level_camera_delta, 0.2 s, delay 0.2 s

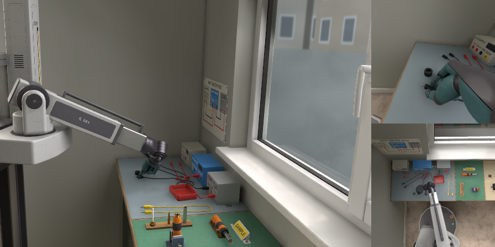R -193 663 1784, -49 87 6, 13 1 99, 0, tips 17 35 123, 16 65 122, 6 36 86, -9 31 78, -19 32 70. Base. Camera 678, 1 22 98, 100 -4 0

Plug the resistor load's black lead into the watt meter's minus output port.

R500502501501500500499t499516494i501489498m500497494r500498494l502499493 B500500500
